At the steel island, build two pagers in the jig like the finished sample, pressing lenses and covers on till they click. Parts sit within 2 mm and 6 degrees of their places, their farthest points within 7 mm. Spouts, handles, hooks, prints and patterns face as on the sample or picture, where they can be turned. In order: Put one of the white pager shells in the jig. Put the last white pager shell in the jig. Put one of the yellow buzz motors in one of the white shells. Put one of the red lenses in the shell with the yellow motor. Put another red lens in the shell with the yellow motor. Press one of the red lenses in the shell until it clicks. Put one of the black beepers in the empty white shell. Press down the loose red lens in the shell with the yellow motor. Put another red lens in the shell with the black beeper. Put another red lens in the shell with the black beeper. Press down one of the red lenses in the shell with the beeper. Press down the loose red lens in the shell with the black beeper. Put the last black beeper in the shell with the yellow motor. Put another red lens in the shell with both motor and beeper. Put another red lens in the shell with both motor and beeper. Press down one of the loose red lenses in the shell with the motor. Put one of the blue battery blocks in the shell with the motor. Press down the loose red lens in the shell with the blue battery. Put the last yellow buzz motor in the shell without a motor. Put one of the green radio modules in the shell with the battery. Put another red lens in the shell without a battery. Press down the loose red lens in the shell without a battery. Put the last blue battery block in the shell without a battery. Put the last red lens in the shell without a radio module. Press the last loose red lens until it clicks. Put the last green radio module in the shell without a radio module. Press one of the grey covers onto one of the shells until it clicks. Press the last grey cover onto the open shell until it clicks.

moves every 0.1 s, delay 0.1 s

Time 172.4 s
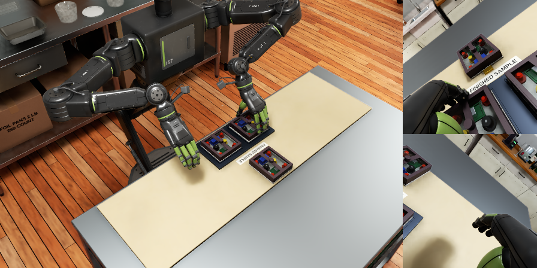C547 R488756469500600501565501424096t515480619i521613619m504614621r487614618l472609599e395707478 L549772521495600496435500576096t515512623i521394624m504394626r487395621l472400605e585693593

L500507502m501514501r501508502
L500511502e499503496
L500514502e499506495
L500515502t502452503i500523505r500506501
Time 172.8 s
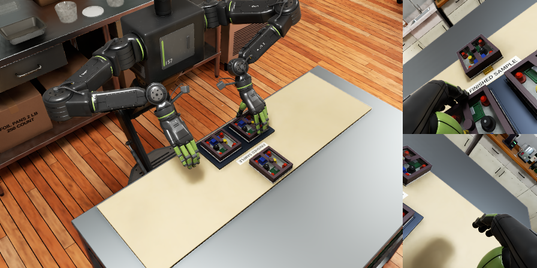C547 R488756470500600501565501424096t515480619i521613619m504614621r487614618l472609599e395707478 L549773521496600495435501576096t515512623i521395624m504395626r488395622l472400605e585694592

L500515502
hold
hold
L500509502t500476505i500511503m500506501r500503501
L500503502t501500500i500499500m500500501r500500501
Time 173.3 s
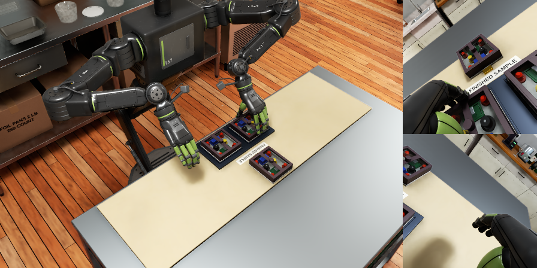C547 R488756470500600500565500424096t515480619i521613619m504614621r487614618l472609599e395707478 L549773521496600495435501576096t515512623i521395624m504396626r487395621l472400605e585694592

L500502502t500502499i500498499m500498499r500498500l500498499
L500501502t500504498i500496498m500496498r500496499l500497498
L499499503t500507496i500491495m500491495r500491495l500492495
L499497503t500507496i500489494m500493496
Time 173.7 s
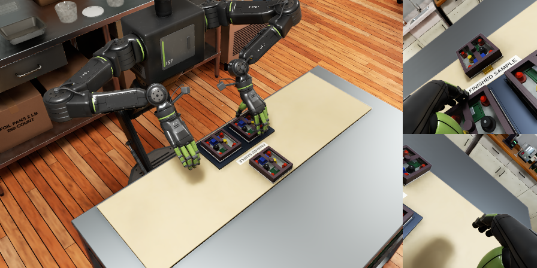C547 R488756469500600501565501424096t515480619i521613619m504614621r487614618l472609599e395708478 L549773521495600496435500576096t515516621i521394624m503393625r487392621l472399604e585694592

L500492502t500503497i501488492l500492495
L502486503t500499500i501494496
L509480509t502499501i500500499l500496497
L518476517501500499500t504500501m501499500l499496497e505484530
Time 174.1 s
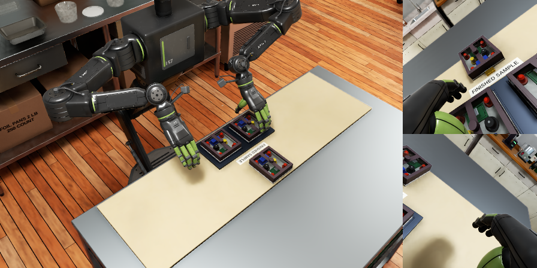C547 R488756469500600501565501424096t515480619i521613619m504614621r487614618l472609599e395707478 L550770521495600496435500576096t515521618i521384618m503387621r487386617l472392600e586692594

L527476525t500499500i500502501e506485542
L533478529501500499500t499499500e507491551
L536480531501500498500e506499554
L536482532501500498500e503503555
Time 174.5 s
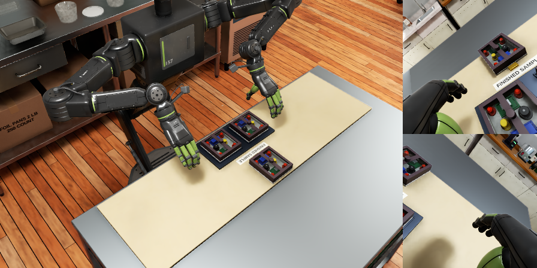C547 R488756470500600501565501424096t515480619i521613619m504614621r487614618l472609599e395707478 L563759532497600497435500576096t516519619i521386620m504386621r487386617l472390598e588687612

L537485532e499507554
L535489531501500499500
L530496527502500498500
L524501521e498520528
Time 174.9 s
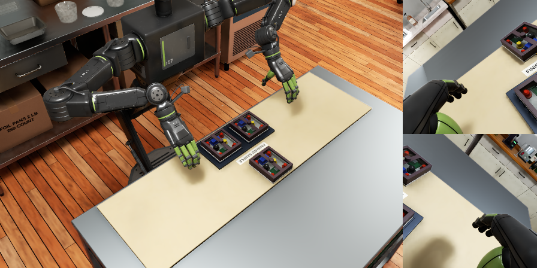C547 R488756470500600501565501424096t515480619i521613619m504614621r487614618l472609599e395707478 L579754546499600499435500576096t516520619i521386619m504386621r487386617l472389598e588690636

L514502511
L504501504
hold
hold
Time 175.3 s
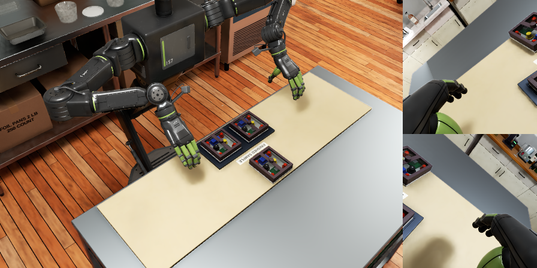C547 R488756470500600501565501424096t515480619i521613619m504614621r487614618l472609599e395707478 L584755551500600500435500576096t516520619i521386619m504386621r487386617l472389598e587696644

hold
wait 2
L499499500
hold
hold
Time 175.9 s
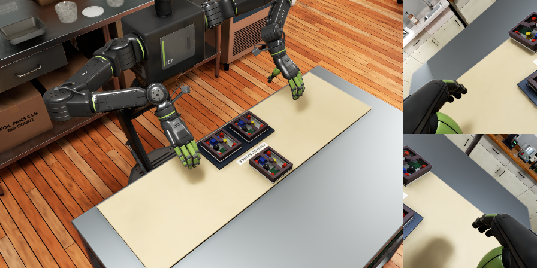C547 R488756470500600501565501424096t515480619i521613619m504614621r487614618l472609599e395707478 L584755550500600500435500576096t516520619i521386619m504386621r487386617l472389598e587695644

hold
hold
hold
hold
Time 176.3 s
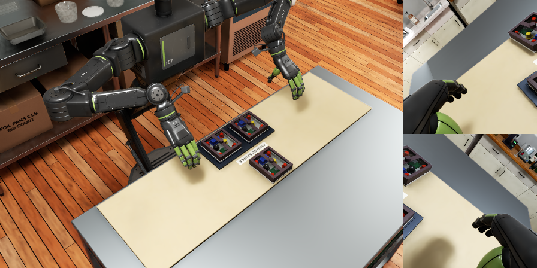C547 R488756470500600501565501424096t515480619i521613619m504614621r487614618l472609599e395707478 L584755550500600500435500576096t516520619i521386619m504386621r487386617l472389598e588695644

hold
hold
hold
hold
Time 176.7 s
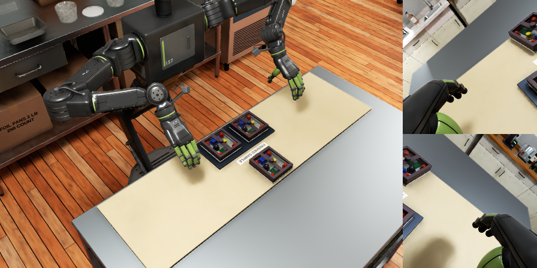C547 R488756470500600501565501424096t515480619i521613619m504614621r487614618l472609599e395707478 L584755550500600500435500576096t516520619i521386619m504386621r487386617l472389598e588695644

done
